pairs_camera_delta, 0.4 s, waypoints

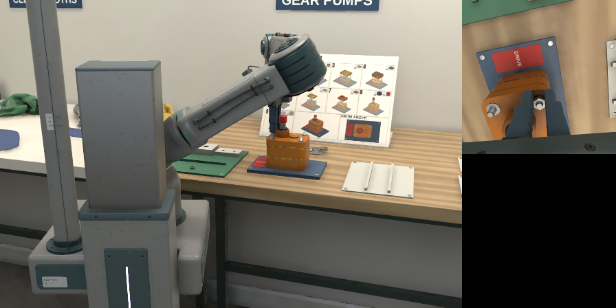R 123 -74 1491, 1 95 31, 42 -28 86, 12. Camera 492, -1 -95 -31

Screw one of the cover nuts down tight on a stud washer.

position x=+5 y=-2 z=+4 rotation rx=+0.1 ry=+51.4 rz=+16.5 grip=-12
